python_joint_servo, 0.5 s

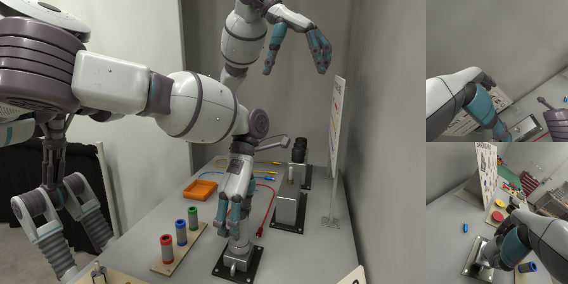R joints 126 12 -115 84 -88 103 -19, 749 -27 975, 1 1 -100, -6 -100 -1, 47, tips 21 24 153, 30 92 155, 5 92 154. L joints 107 32 -39 90 51 -109 34, 818 206 1333, 0 0 -100, -100 0 0, 119, tips 22 14 152, 30 -130 154, 6 -130 154. Torso joints 463. Base. Camera 940 -489 1334, -46 84 -29, 88 47 -4
right.servo_j([2.206, 0.212, -2.012, 1.457, -1.532, 1.799, -0.337])
right.gripper.move(0.047)
right.move_thumb(0.021, 0.024, 0.153)
right.move_index(0.030, 0.092, 0.155)
right.move_middle(0.005, 0.092, 0.154)
left.servo_j([1.872, 0.553, -0.682, 1.574, 0.888, -1.902, 0.601])
left.gripper.move(0.119)
left.move_thumb(0.022, 0.014, 0.152)
left.move_index(0.030, -0.130, 0.154)
left.move_middle(0.006, -0.130, 0.154)
torso.move(0.463)
base.move(0.000, 0.000, 0.000)

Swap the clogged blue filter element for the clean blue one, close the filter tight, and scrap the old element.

right.servo_j([2.096, 0.192, -1.918, 1.106, -1.051, 1.897, 0.468])
left.servo_j([1.871, 0.553, -0.681, 1.576, 0.888, -1.902, 0.602])
